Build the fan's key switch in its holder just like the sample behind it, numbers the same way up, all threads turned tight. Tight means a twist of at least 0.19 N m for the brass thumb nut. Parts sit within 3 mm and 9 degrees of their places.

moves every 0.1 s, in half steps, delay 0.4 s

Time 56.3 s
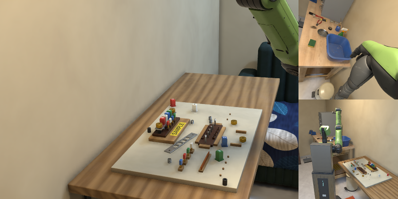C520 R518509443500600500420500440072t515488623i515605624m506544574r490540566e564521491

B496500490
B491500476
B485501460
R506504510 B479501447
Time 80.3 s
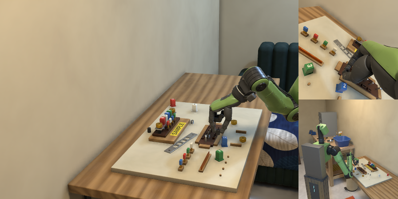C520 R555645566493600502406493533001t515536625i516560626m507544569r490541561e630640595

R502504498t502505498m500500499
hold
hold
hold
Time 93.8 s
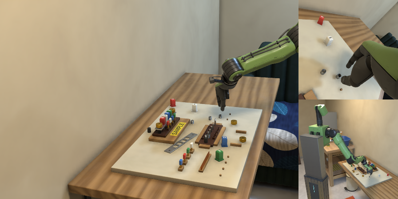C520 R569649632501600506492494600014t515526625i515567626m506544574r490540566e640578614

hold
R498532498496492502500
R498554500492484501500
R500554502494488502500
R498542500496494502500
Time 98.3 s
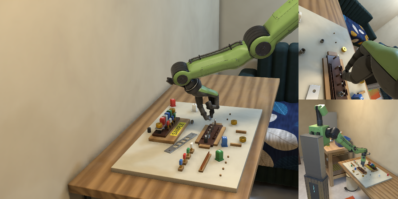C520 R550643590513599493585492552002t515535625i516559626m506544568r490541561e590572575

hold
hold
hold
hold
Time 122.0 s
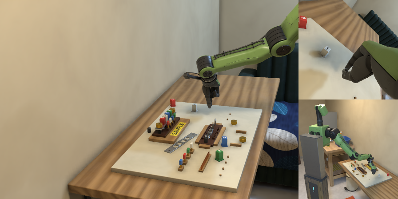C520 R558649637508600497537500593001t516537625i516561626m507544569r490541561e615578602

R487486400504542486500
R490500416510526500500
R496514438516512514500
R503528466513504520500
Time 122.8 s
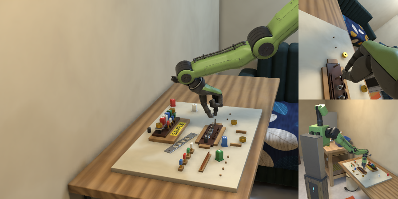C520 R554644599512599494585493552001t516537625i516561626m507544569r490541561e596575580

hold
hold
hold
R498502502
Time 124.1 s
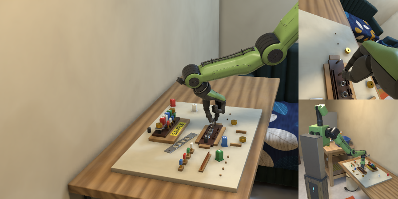C520 R555648598502600498586499551001t516537625i516561626m507544569r490541561e601579580

R498512500500502500500
R498516500500504500500
R496518498500504500500
R496520498500504500500
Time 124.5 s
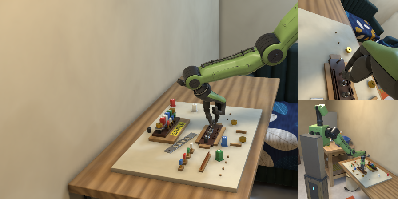C520 R555650598501600498586500551001t516537625i516561626m507544569r490541561e601579580

R498520500500504500500
R498518500500504500500
R496514498500504500500
hold
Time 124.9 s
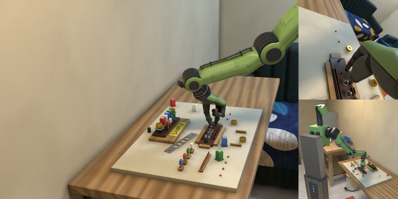C520 R555652598502600499587499549001t516537625i516561626m507544569r490541561e599578579

hold
hold
Rt500503499i500498499
Rt500501500i500499500
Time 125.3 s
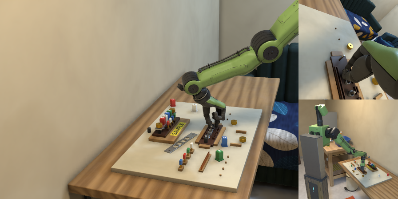C520 R555655598502600498589499546001t516537625i516561626m507544569r490541561e596576577

Rt500498500i500501500
Rt500497500i500503500
Rt500496500i500504500
Rt500493500i500505500m500500501r500500501
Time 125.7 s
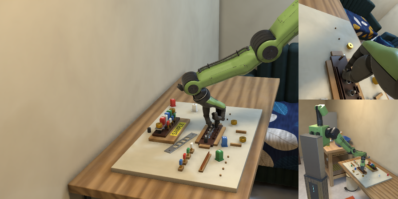C520 R555655598501600498589499546001t516537625i516561626m507544569r490541561e596576577

Rt499495500i499504500m500499503r500499503
Rm500499504r500499504
Rt499496500i498504500r500499504
R498504500m499500502
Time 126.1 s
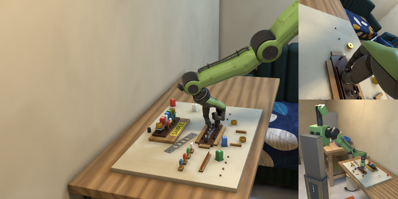C520 R555655598501600498589499546006t516533625i516563626m507544569r490541561e596576577

R498500500m499500502
R498494500t500499500i499504500
R496486500502500498500i499504500
R496474500502502496500t500501500i500499500
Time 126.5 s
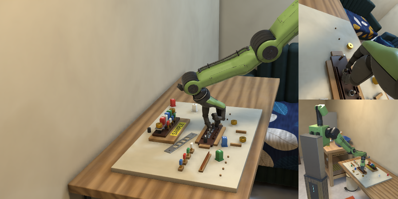C520 R555655598501600499589499546008t515530624i515564625m507543572r490540565e596576577

R494468500500504490500i500497500
R494462500496508482500
R492468500494508482500
R494486498i500499500
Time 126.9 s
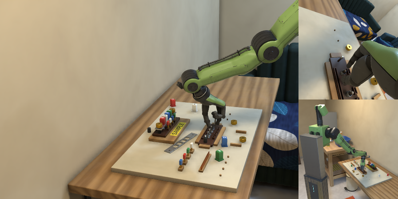C520 R555652598502600499589498546013t515528624i515568625m506543574r490540566e597577578

R498498500
hold
hold
hold
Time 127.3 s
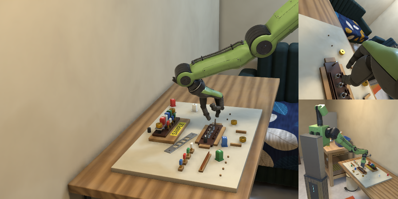C520 R554645598513599497590490542010t515529625i515565625m506543574r490540566e591571578

hold
R496506500
hold
hold
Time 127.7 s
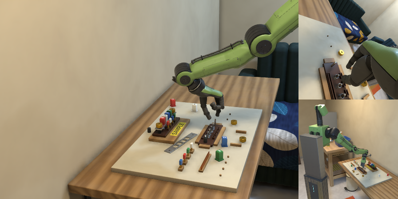C520 R555644598513599497590489542010t515529625i515565625m506543574r490540566e591571578

hold
B500500504
B500500515
B500500532
B500500548
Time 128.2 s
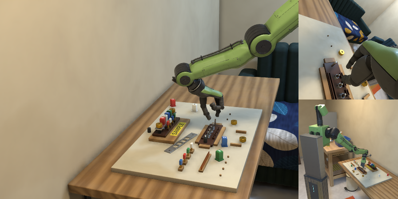C520 R555644598513599497590489542010t515529625i515565625m506543574r490540566e591571578

B500500560
R496504496 B500500566
B500500569
B500500568
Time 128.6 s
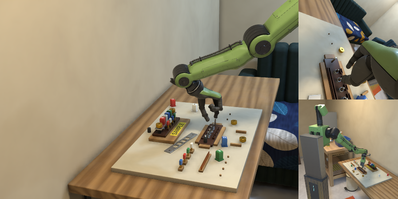C520 R552645593513599497588490545010t515529625i515565625m506543574r490540566e589571574

B500500562
B500500552
B500500539
B500500523
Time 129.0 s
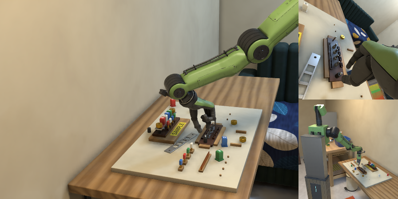C520 R541645567513599500578490561010t515529625i515565625m506543574r490540566e581571556

R497504503
hold
hold
hold
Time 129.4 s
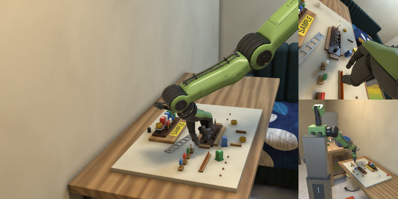C520 R536645544513599502567489573010t515529625i515565625m506543574r490540566e577571540

hold
R474494528494490499500t500498500i500502500
R453484560489480499500t500497500i500503500
R441476580487474500500
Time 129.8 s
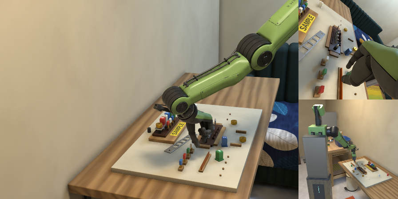C520 R536645543513599502566489574010t515529625i515565625m506543574r490540566e577571539

R437476583485472500500
R436474585487468500500
R437472583488466503500
R441474580491464505500
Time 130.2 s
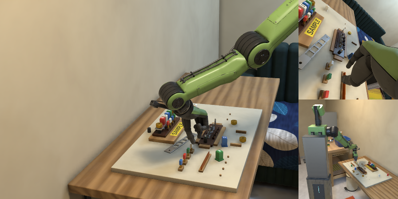C520 R531642549514599499561492579013t515527625i515566625m506543574r490540566e575570543

R443474579492464507500
R445476576497462507500
R447476572497462507500
R451478568499462506500
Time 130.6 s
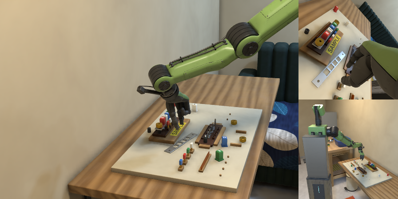C520 R518636567514599492541502591015t515526625i515568625m506543574r490540566e570564553

R453478564503462508500
R454480560505464509500
R457480559506464507500
R460480557508464506500
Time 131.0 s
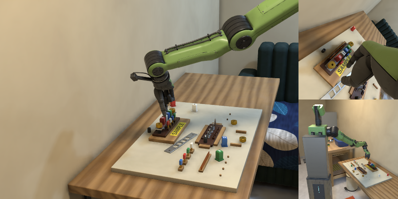C520 R507630583512599491514507599015t515526625i515568625m506543574r490540566e569560562

R464482549508466506500
R475490530505478504500
hold
hold
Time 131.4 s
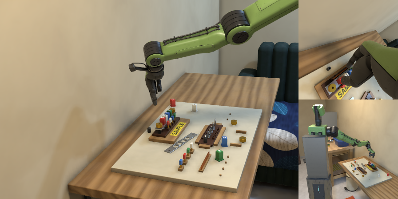C520 R497625597509600496486505599015t515526625i515568625m506543574r490540566e569557570

hold
hold
hold
R498502499
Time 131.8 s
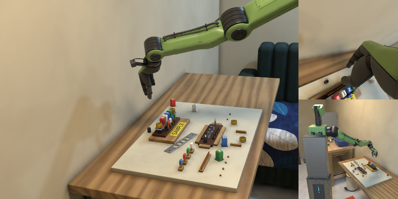C520 R492622604507600501470501595015t515526625i515568625m506543574r490540566e569555573

hold
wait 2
R500506500500500500500
R500518500e501514503
R498532499e499528502
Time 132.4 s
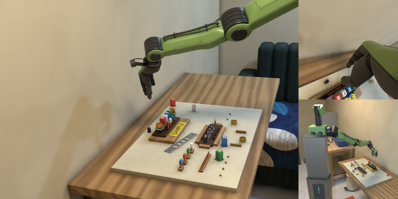C520 R492622604506600501470501595015t515526625i515568625m506543574r490540566e569556573

R496546498e498538499
R496556500e498542499
R496556500e498542499
R496550500e499542502
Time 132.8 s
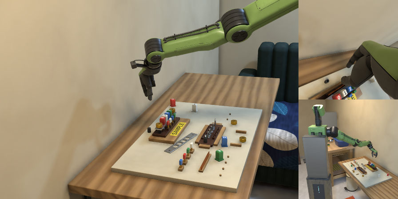C520 R493624604506600501470501595015t515526625i515568625m506543574r490540566e569557573

R496546500e499542502
R496548500e499542502
R496546500e499542502
R496544498e499542502
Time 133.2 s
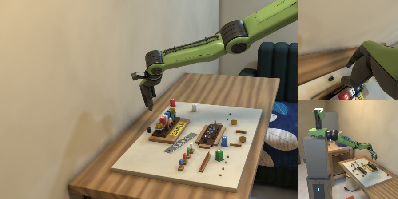C520 R493635604506600501470501595015t515526625i515568625m506543574r490540566e569566573

R496538498e500542504
R497526501e498528504
Re499510502
hold
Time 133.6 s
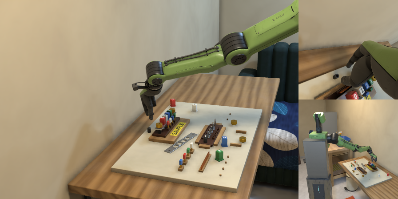C520 R493645604506600501470501595015t515526625i515568625m506543574r490540566e569576573

hold
hold
hold
R497528497502496505500
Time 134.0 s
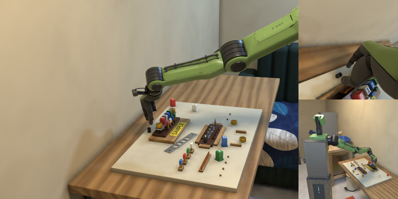C520 R492649604506600501470501595015t515526625i515568625m506543574r490540566e569582573

R497548497501492512500
R497550497498494510500
R496536500497496505500
R496522500
hold
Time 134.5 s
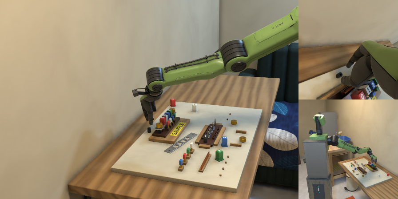C520 R493650604505600502469500595015t515526625i515568625m506543574r490540566e570583573

R496504498500500500500
hold
hold
hold
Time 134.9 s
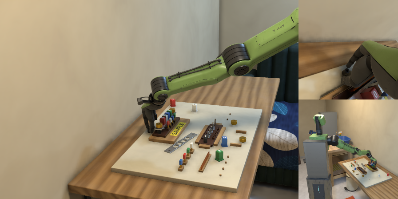C520 R493658604500600501466499594015t515526625i515568625m506543574r490540566e571586573

hold
R496502500
hold
R496504500
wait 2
Rt500506500i500495500
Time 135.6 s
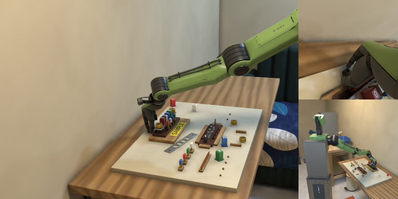C520 R492658604500600500466500594015t515526625i515568625m506543574r490540566e571586573

hold
Rt500506500i500495500
Rt500505500i500495500
Rt500505500i500495500
Rt500505500i500495500
Rt500505500i501494500
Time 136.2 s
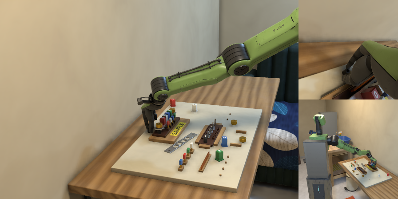C520 R492658604500600500466500594008t515530625i515564626m506543574r490540566e571586572

Rt501504498i501495498m500500499
Rt501504498m500500497r500500498
Rr500500497
R496498500500502500500m500500497
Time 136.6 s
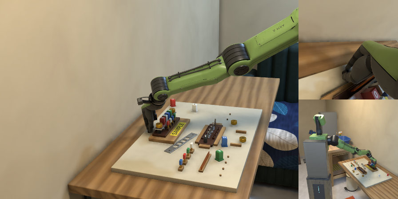C520 R492658604500600500466500594002t515535625i515560626m506543574r490540566e571586572

R496488500501506498500m500500497r500500497
R494470499500508496500
R495456497502506490500
R496446500501504487500
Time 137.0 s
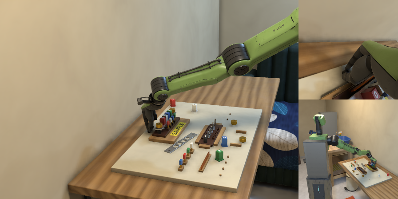C520 R492658604500600500466500594002t515534624i516559625m506543572r490540563e571586572

R496442500501504487500
R497454501502504492500
R498478499
hold
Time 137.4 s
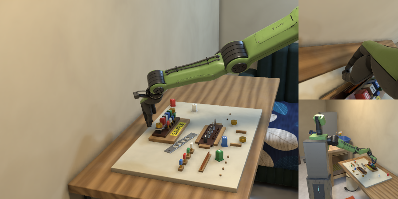C520 R492650604505600501470500595002t515535624i516559625m506543569r490540561e570583573

hold
hold
B500500492
B500500479
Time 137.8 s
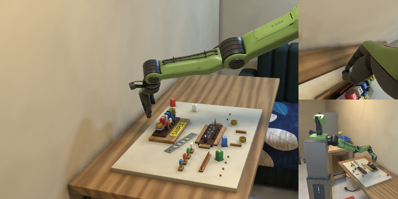C520 R492642604509600501472501596002t515535624i516559625m506543569r490540561e568580574

R499502502 B500500463
R499502506 B500500450
B500500439
B500500432
R498504499 B500500427
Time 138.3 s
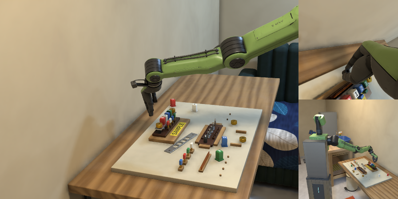C520 R495642611510600501476501597002t515535624i516559625m506543569r490540561e569580577

B500500426
B500500429
B500500435
B500500444
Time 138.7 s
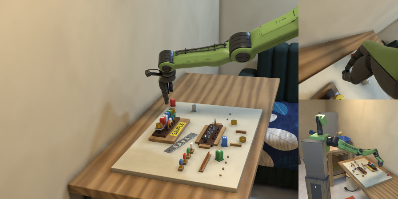C520 R515642644510600499494501600002t515535624i516559625m506543569r490540561e580580594

B500500455
B500500469
R496502498 B500500484
R494502496
